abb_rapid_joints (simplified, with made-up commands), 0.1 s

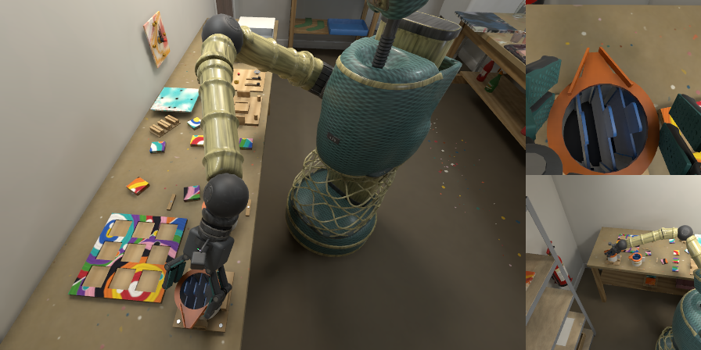R joints 123 5 60 80 92 46 57, 920 209 112, 62 24 -74, 37 -93 1, 97. Torso joints 398. Base. Camera 902 419 682, -41 -50 -76, -78 63 1
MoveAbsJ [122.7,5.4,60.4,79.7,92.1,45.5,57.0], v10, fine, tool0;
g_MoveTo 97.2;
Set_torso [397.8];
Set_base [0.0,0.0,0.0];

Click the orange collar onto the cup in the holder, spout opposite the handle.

MoveAbsJ [122.6,5.4,60.3,79.9,91.9,45.4,57.3], v10, fine, tool0;
g_MoveTo 87.7;
Set_base [-0.1,0.0,0.0];
